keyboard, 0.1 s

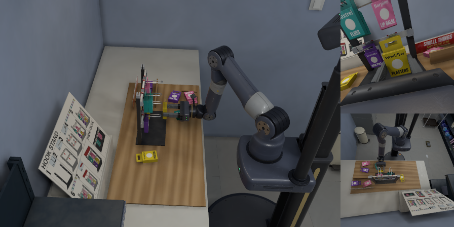R 13 1192 1419, -100 0 3, 3 0 100, 55. Base. Camera 1277, 2 65 76, 100 -3 0

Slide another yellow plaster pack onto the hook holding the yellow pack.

> a3 x2
